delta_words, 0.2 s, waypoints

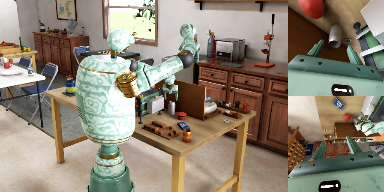R 300 368 1867, 21 91 37, -87 0 50, 66. L 207 731 2194, 11 92 37, -96 -1 29, 76. Base. Camera 872, 0 31 95, 100 0 0

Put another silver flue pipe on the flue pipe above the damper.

R right 0 L down 18 away 17 tipaway 2 ccw 1 tipright 1 B500500500
